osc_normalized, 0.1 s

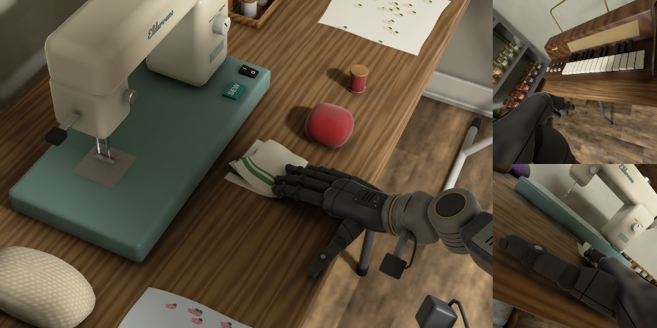R 210 -586 722, 24 -33 -91, 54 -74 41, 96, tips 121 26 51, 25 138 102, 4 145 110, -17 145 98, -38 119 90. L 420 -82 984, 0 0 -100, -100 0 0, 96, tips 15 12 123, 21 -106 124, 4 -106 125, -13 -107 122, -28 -104 102. Camera 606 113 1680, -25 -65 -72, -94 33 3

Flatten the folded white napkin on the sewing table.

[0.003, 0.000, -0.007, 0.000, 0.000, 0.000, -1.00, -0.002, -0.007, -0.004, 0.000, 0.000, 0.000, 0.000, 0.000, 0.000, 0.000, 0.000, 0.000, 0.000, 0.000, 0.000, 0.000, 0.000, 0.000, 0.000, 0.000, 0.000, -1.00, 0.000, 0.000, 0.000, 0.000, 0.000, 0.000, 0.000, 0.000, 0.000, 0.000, 0.000, 0.000, 0.000, 0.000, 0.000]
